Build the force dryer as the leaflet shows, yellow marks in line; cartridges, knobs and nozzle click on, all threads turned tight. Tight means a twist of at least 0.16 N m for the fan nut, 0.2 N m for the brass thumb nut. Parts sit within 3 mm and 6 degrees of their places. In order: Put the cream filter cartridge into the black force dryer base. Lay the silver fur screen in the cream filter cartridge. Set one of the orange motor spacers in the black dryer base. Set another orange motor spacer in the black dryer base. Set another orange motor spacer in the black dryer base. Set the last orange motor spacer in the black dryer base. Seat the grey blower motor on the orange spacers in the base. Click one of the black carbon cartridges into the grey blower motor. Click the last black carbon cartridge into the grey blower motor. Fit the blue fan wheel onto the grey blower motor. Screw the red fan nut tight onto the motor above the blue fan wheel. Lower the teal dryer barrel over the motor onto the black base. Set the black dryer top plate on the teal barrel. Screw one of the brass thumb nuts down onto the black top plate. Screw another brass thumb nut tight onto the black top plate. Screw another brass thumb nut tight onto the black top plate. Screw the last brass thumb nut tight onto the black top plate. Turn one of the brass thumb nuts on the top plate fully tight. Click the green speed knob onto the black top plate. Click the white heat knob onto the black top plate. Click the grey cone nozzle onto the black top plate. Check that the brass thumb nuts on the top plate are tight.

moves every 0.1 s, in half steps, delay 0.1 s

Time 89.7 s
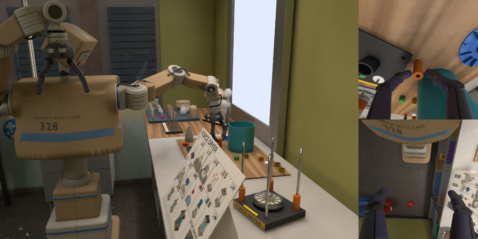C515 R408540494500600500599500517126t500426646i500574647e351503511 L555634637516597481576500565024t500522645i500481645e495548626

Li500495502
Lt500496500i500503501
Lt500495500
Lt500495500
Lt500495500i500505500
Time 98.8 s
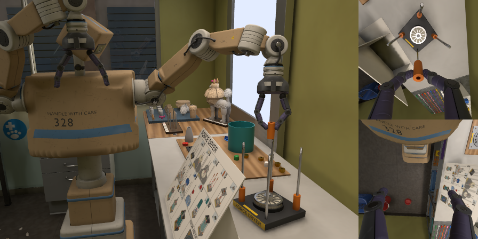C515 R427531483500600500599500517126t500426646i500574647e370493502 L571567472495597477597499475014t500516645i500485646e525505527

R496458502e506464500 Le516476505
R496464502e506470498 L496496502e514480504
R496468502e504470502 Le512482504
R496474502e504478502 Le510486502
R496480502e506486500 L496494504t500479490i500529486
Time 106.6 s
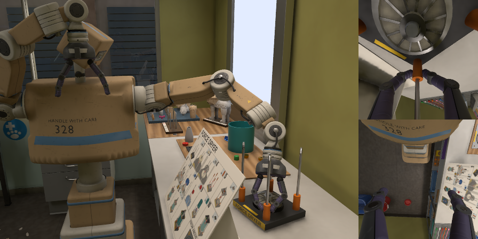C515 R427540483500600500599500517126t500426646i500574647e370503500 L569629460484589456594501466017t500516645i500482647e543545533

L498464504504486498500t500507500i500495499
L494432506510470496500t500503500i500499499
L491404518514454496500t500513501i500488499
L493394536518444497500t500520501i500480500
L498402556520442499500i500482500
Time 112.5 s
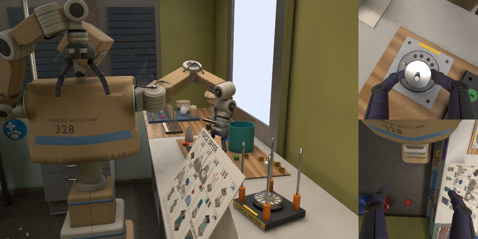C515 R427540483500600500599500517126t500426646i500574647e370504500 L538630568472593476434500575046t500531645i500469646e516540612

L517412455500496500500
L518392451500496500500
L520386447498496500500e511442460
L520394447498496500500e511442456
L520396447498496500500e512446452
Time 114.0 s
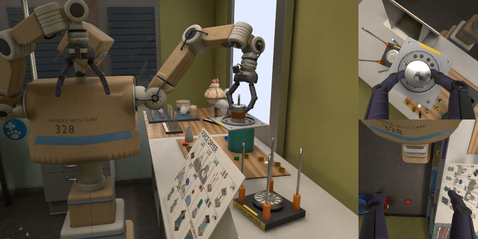C515 R427540483500600500599500517126t500426646i500574647e370503500 L559562519476593472424500565046t500531645i500469646e519502559

L541484403498490500500
L543496401498490500500
L541504409498490498500
L528520437498492498500
L513532470
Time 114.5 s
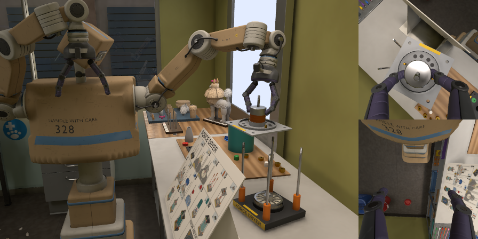C515 R428540483500600500599500517126t500426646i500574647e370503500 L570562493478593471419499559046t500531645i500468646e526511535

L504522494498496498500
L500506502
L496494504
hold
L498492500
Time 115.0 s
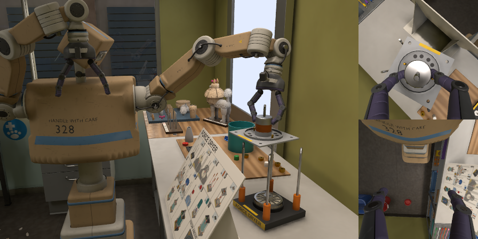C515 R427540483500600500599500517126t500426646i500574647e370503500 L571567491479593470418500557046t500531645i500469646e527513535

L507494484498500498500
L515494466
L515496462498500498500
L511496470
L505498484
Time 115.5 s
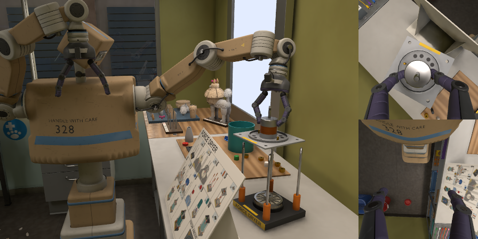C515 R428540483500600500599500517126t500426646i500574647e370503500 L574568483480593470418501557046t500531645i500469646e529519527

L502502492496500500500
L498508498
L496512502
L496512504
L494508504
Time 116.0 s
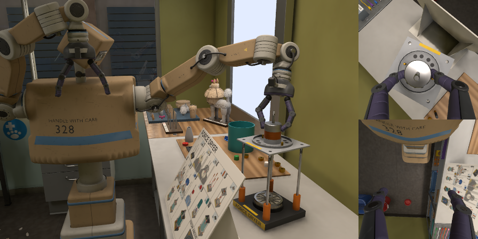C515 R427540483500600500599500517126t500426646i500574647e370503500 L576571481479593468418501557046t500531645i500469646e530521527

L494502504
L494496504
hold
hold
hold
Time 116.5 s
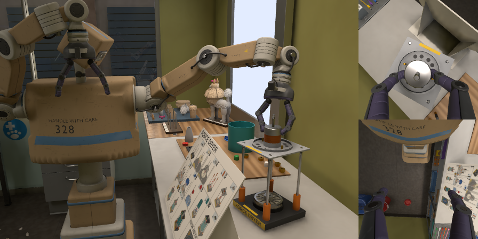C515 R427540483500600500599500517126t500426646i500574647e370503500 L576573481479593468418501557046t500531645i500469646e531521527

hold
L494492504
L492494506
hold
hold
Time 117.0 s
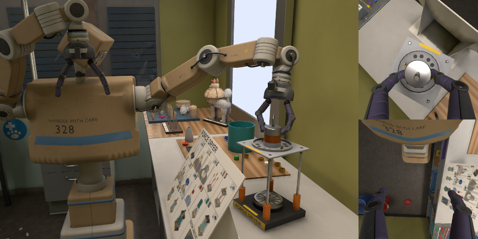C515 R427540483500600500599500517126t500426646i500574647e370503500 L575573481479593468418502558046t500531645i500469646e530521528

hold
L494518502
L494546504
L496564504
L496570504
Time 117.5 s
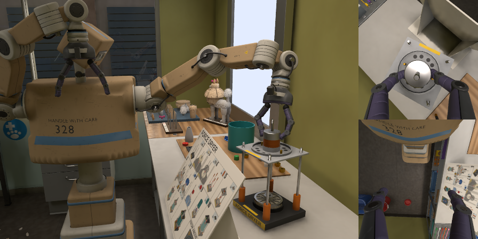C515 R427540483500600500599500517126t500426646i500574647e370503500 L575581481480593468418502557046t500531645i500469646e533523531

L494572504
L494572504
L494570504
L496568504
L496560504
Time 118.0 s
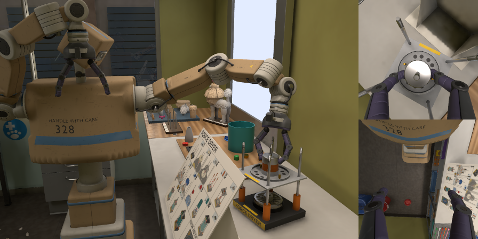C515 R427540483500600500599500517126t500426646i500574647e370503500 L575601481480593468418501557046t500531645i500469646e540532537

L496544504
L494530504t500463485i500552471
L494520504
L496508504
hold
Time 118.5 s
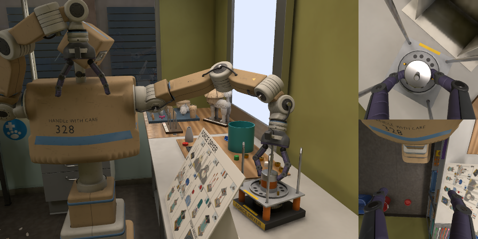C515 R427540483500600500599500517126t500426646i500574647e370503500 L575613481479593468418502557046t500530645i500468646e543537539

hold
hold
L494500504t500472490i500542481
L492498504t500490498i500516497
Lt500501500i500499500
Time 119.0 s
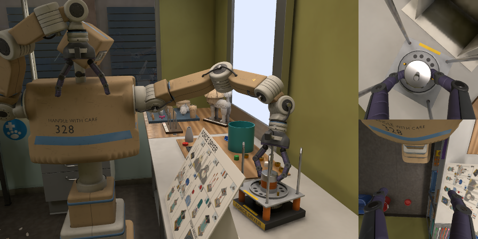C515 R427540483500600500599500517126t500426646i500574647e370503500 L575613481479593468418502557046t500530645i500468646e543537539

Lt500504500i500498500
Lt500506500i500497500
L496492504t500508500i500496500
L496466504t500505500
L496434504t500494501i500499500
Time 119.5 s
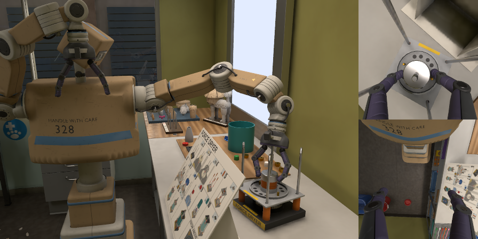C515 R427540483500600500599500517126t500426646i500574647e370503500 L575612482479593468418501557058t500537645i500462646e542536539

L498410510502506500500t500488501
L503398520502514498500
L509398536502526498500t500498499i500508499
L514406552504538498500t500487495i500528494
L520416567504552496500t500497500i500510500
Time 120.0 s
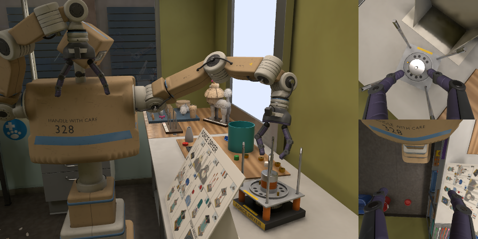C515 R427540483500600500599500517126t500426646i500574647e370503500 L577589487477593472426502567046t500528646i500465646e535526531

L521432579506560496500t500493499i500507499
L523448591506566496500t500483495i500521493
L523468593506568496500t500496499i500508499
L525492593504568494500t500507502i500496502
L525510595504568494500i500487505
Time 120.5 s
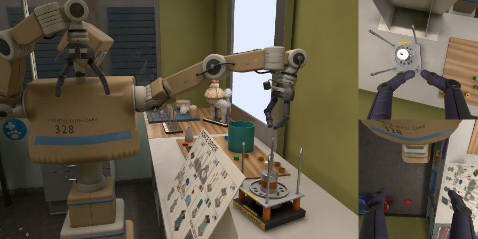C515 R427540483500600500599500517126t500426646i500574647e370503500 L584576508470595490473501596007t500513642i500489642e538529533

L521532589502566494500
L521550585502564494500
L519564579500560494500
L518574571500552494500
L516580568500548494500
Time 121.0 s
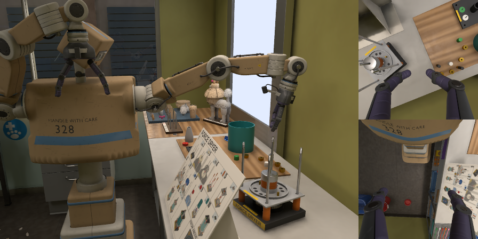C515 R427540483500600500599500517126t500426646i500574647e370503500 L591588530474596507529501596031t500525646i500477646e539528540

L516584564500546494500
L516582560498544494500
L516582560498544494500
L514582558498540494500
L512582552498536494500
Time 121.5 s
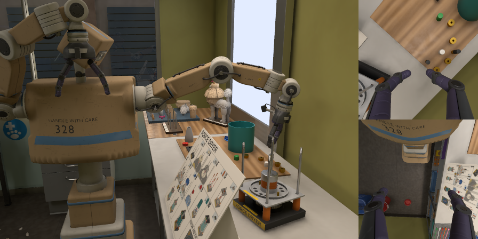C515 R427540483500600500599500517126t500426646i500574647e370503500 L596611546482597514565501576032t500525646i500477646e542533544

L507574536498526496500
L503556520500512498500
L500528508
L496508502500500498500
hold
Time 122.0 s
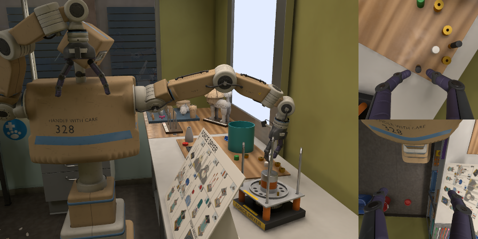C515 R427540483500600500599500517126t500426646i500574647e370503500 L599626552486598516576500565032t500525646i500477646e544539545

L496494502
L498498502t500497500i500502500
L498514502t500497499i500505499
L496530502498500500500t500497500i500502500
L496536500t500496499i500507498
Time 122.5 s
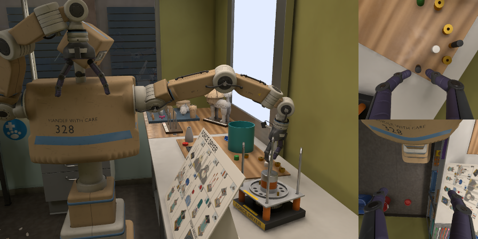C515 R427540483500600500599500517126t500426646i500574647e370503500 L599628552487598516576500565027t500522645i500479646e545542545

L496534502t500501501i500499501
L496518502t500496499i500508498
L496504502t500501501i500497501
hold
Lt500497501i500502502
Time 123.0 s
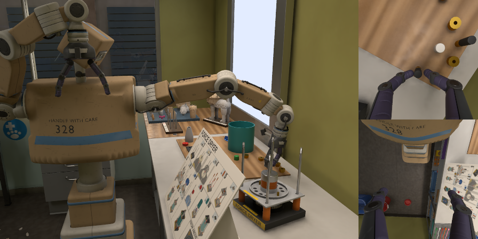C515 R427540483500600500599500517126t500426646i500574647e370503500 L599635552486598515576500565021t500520645i500483645e546545545

Li500503501
Lt500495500
Lt500495500i500506500
Lt500495500
Lt500499499i500502499
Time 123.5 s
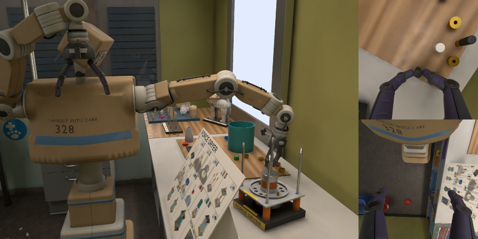C515 R427540483500600500599500517126t500426646i500574647e370503500 L599635552486598515576500565014t500515646i500484647e546545545

Lt500494497i500509496
Lt500488494i500518491
Lt500485493i500523489
Li500522490
hold
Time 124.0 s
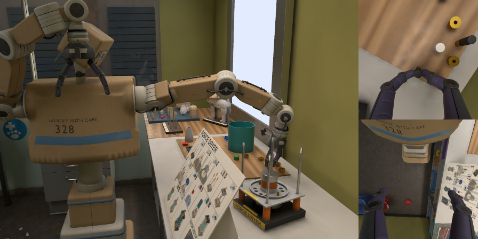C515 R427540483500600500599500517126t500426646i500574647e370503500 L599635552486598515576500565011t500514645i500486646e546545545

hold
hold
hold
L496494500
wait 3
L496464502
L496430500
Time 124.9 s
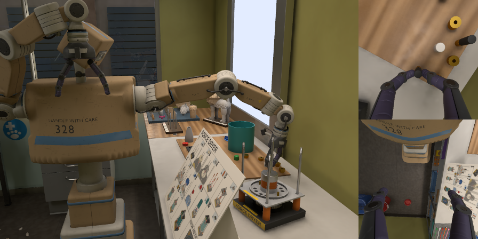C515 R427540483500600500599500517126t500426646i500574647e370503500 L599634552486598515576500565011t500514645i500486646e545543545

L492404492500502500500
L485398482
L479396465500504500500
L472404449500508500500
L464416433502510500500
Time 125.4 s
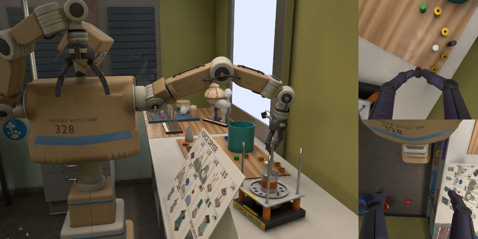C515 R427540483500600500599500517126t500426646i500574647e370503500 L596610546487598515578500563011t500514645i500486646e538526541

L460432423500510502500
L457440415500510502500
L457442413500510500500
L455444413500510500500
L455442411498510500500
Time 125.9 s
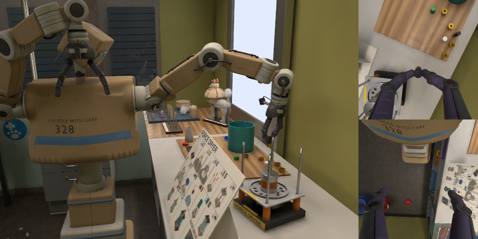C515 R427540483500600500599500517126t500426646i500574647e370503500 L587594525489598517583499556011t500514645i500486646e528515531

L455444411498510500500
L455446413498510500500e491504478
L455452413498512502500e505518482
L455464417500512502500e509526480
L462506423498510502500e511532472
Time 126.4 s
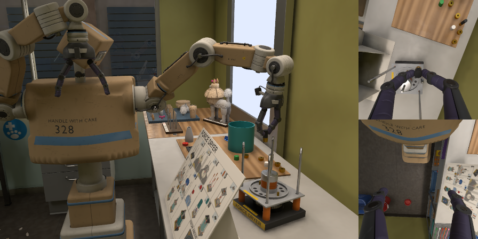C515 R427540483500600500599500517126t500426646i500574647e370503500 L575580501491598518588499547011t500514645i500486646e524515524

L468546437498506500500e513540468
L479568465498504500500e515542470
L490568490e513538478
L496562502e513534484
L496556504e511534484
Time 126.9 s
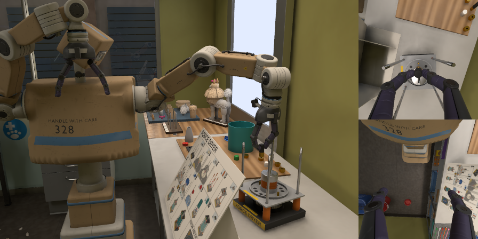C515 R427540483500600500599500517126t500426646i500574647e370503500 L570594490492598518590499543011t500514645i500486646e525523517

L496550504e512532486
L496552504e509534484
L498548502e510534486
L498544502e508532488
L496524502e508522494
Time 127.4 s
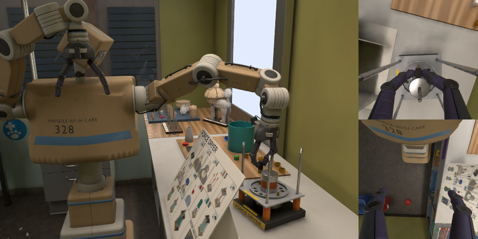C515 R427540483500600500599500517126t500426646i500574647e370503500 L570608490492598518590500543011t500514645i500486646e527531512

Le506510500
L496496504
hold
L496498504
L496504504498500500500
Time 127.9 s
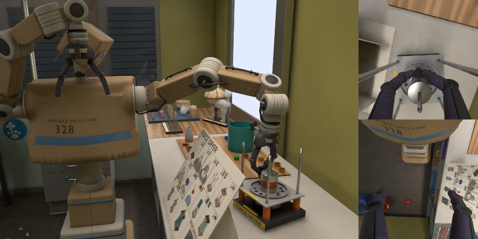C515 R427540483500600500599500517126t500426646i500574647e370503500 L570610490492598518590500543011t500514645i500486646e526531512

L496512506
L496516506498500500500
L496516504
hold
L496502502
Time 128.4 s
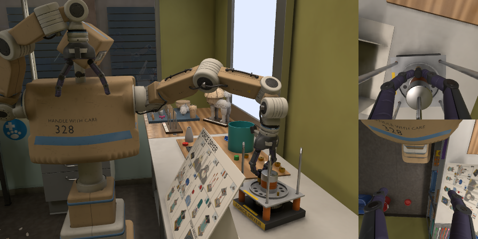C515 R427540483500600500599500517126t500426646i500574647e370503500 L570614490492598517590500543011t500514645i500486646e526533510

hold
hold
L498506504t500483492i500526486e510518502
L498512504t500473485i500540474
L498516504t500468480i500545466
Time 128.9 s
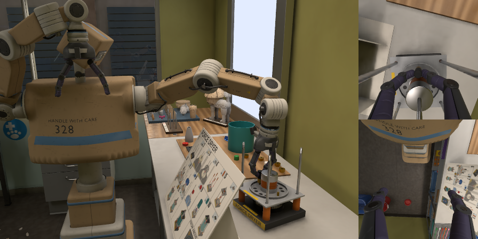C515 R427540483500600500599500517126t500426646i500574647e370503500 L570615490492598516590500543010t500514645i500487646e527534510

L496518502i500545466
L496522504
L498524504
L498524504
hold
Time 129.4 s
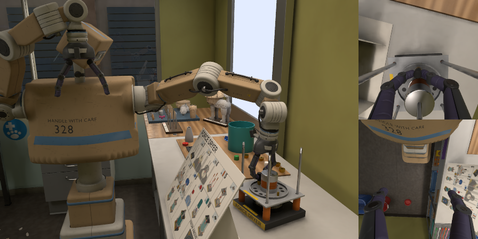C515 R427540483500600500599500517126t500426646i500574647e371504500 L571617490492598516590500543009t500512644i500487645e527536510

hold
L496506504t500483492i500526487
L496498504t500499500i500501500
Lt500502500i500498500
Lt500504500i500497500
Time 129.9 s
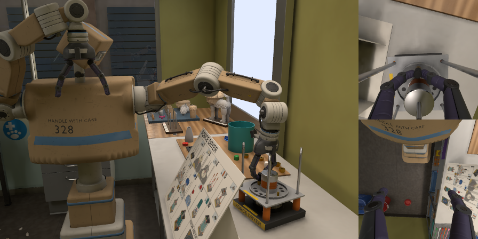C515 R428540483500600500599500517126t500426646i500574647e371504500 L571617490492598516590500543012t500513644i500485645e527536510

hold
L496490502
L496462502t500500499
L496430502t500504500i500496500
L494404504t500505502i500495501e511466536
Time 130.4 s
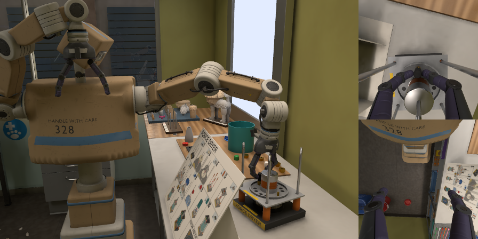C515 R427540483500600500599500517126t500426646i500574647e370503500 L571613490492598517590500543017t500517644i500483645e527532512

L494390504t500506502i500495501
L498386508500502500500t500504502i500496501
L501388518500506502500t500503501e518476551
L511408544502518500500e522490549
L524432573502528500500
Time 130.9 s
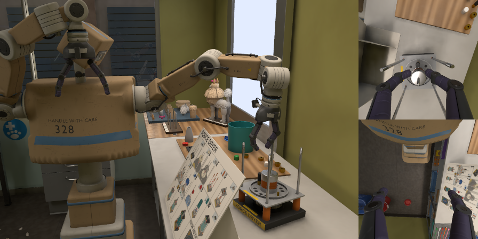C515 R427540483500600500599500517126t500426646i500574647e370503500 L571585492492598516592501540030t500524646i500477646e530523524

L533452591502536500500
L533466597502538500500
L533478597502540500500e515498544
L533486597502540500500e509496538
L533494597504540500500e509498532
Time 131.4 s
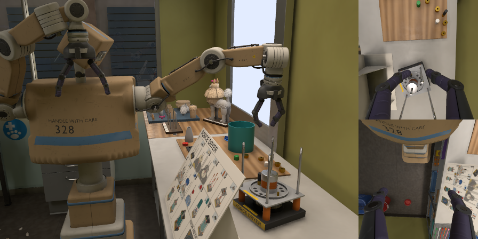C515 R427540483500600500599500517126t500426646i500574647e370503500 L581575515498598518600500508031t500524646i500477646e534520537

L533504597504540500500e507500524
L533516593502538500500e498494502
L533526595502538500500e494496486
L533534595502538498500e499508480
L533544591502536496500e509522482
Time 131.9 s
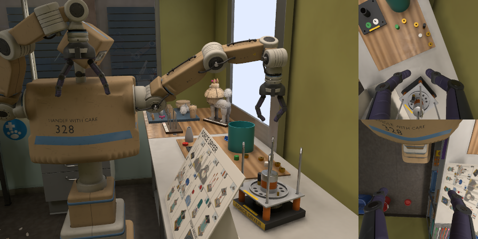C515 R427540483500600500599500516126t500426646i500574647e370503500 L591580540504598519596501473031t500524646i500477646e534520539

L533556589502536496500e515528483
L533566587502536498500e518532493
L529572581502532498500e522534507
L527578579500532498500e525540517
L526580575500530498500e531548531
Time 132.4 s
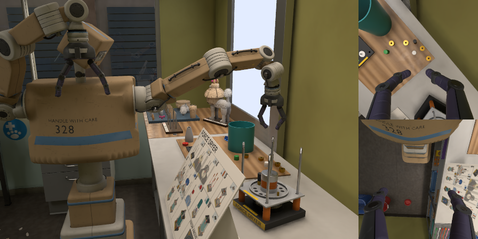C515 R427540483500600500599500517126t500426646i500574647e370503500 L600597562510598517584501445031t500524646i500477646e538527539

L526582575502530498500
L526582571502528498500
L524582567500526498500
L515574546500520498500
L505564524
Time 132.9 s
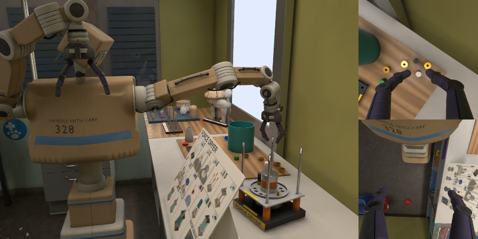C515 R427540483500600500599500517126t500426646i500574647e370503500 L607619580515598514567501426031t500524646i500477646e546542551

L500536508500504498500
hold
hold
L496498502
L496500502t500497500i500502500
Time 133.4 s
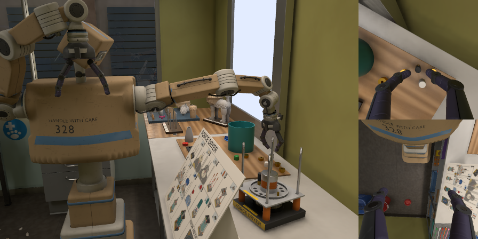C515 R427540483500600500599500517126t500426646i500574647e370503500 L608626582516598514565500424031t500524646i500477646e546545552

L496514500t500496499i500505499
L494532500t500498500i500502500
L494540502500498500500t500495498i500507498
L496538502t500501500i500500501
L496524500i500499501
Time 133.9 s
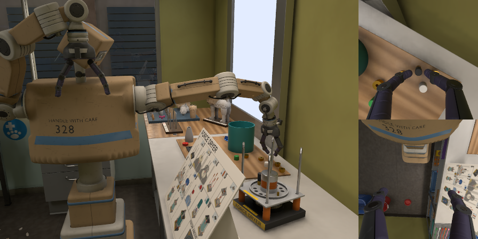C515 R427540483500600500599500517126t500426646i500574647e370503500 L608634582515598514565500424021t500519645i500482645e547549552

Lt500502501
hold
Lt500496500i500505500
L498496502
Lt500495500i500506500
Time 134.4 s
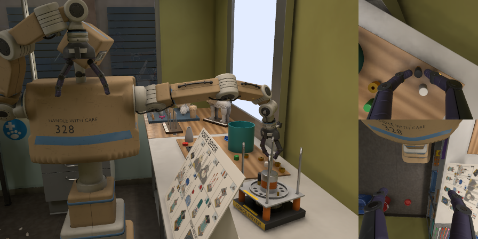C515 R427540483500600500599500517126t500426646i500574647e370503500 L608635582516598514565500424020t500519646i500482647e547549551

Lt500496501i500506500
Lt500496501i500505500
Lt500499500i500502499
Lt500495497i500509496
Lt500489495i500518492
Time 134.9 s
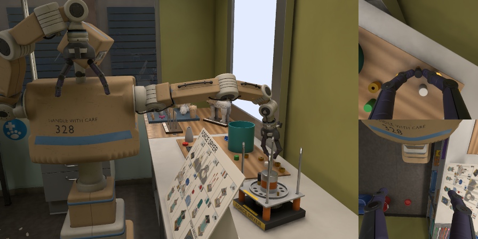C515 R427540483500600500599500517126t500426646i500574647e370503500 L608635582516598514565500424014t500516646i500486647e547549551

Lt500485493i500523489
Li500522490
Lt500485493
hold
Lt500485494
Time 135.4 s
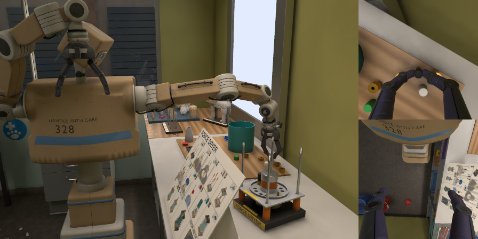C515 R427540483500600500599500517126t500426646i500574647e370503500 L608635582516598514565500424011t500515645i500487646e547549551

L496494500500502500500
L491476482500510500500e496478488
L487452462500522500500e489456466
L480430445500530500500
L478422437500536500500
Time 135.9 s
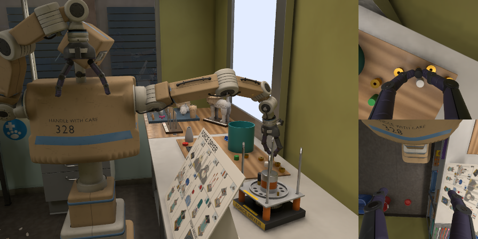C515 R427540483500600500599500517126t500426646i500574647e370503500 L606627575518598511555500416011t500515646i500487646e545542544

L478416431500538500500
L480416431500538502500
L478414431500540502500
L478416431500540502500
L478416429500540502500
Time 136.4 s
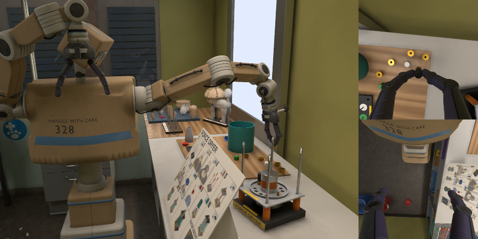C515 R427540483500600500599500517126t500426646i500574647e370503500 L601606556521598505522501402011t500515646i500487646e537529531

L478418431498538502500
L478418429498540500500
L478424425500542500500e466452497
L477428421500546500500e468454503
L475432415500548500500
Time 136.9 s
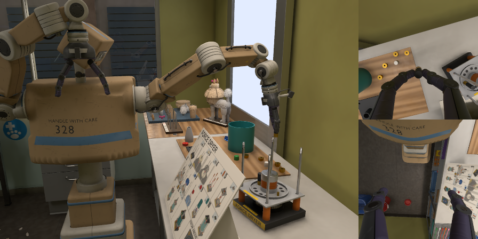C515 R427540483500600500599500517126t500426646i500574647e370503500 L596586536521598498485501401011t500515646i500487646e527516528

L475440411500550500500e490488500
L473448409500550502500e502500504
L473460409498552502500
L471468405498554502500
L471480401498556500500e508502512
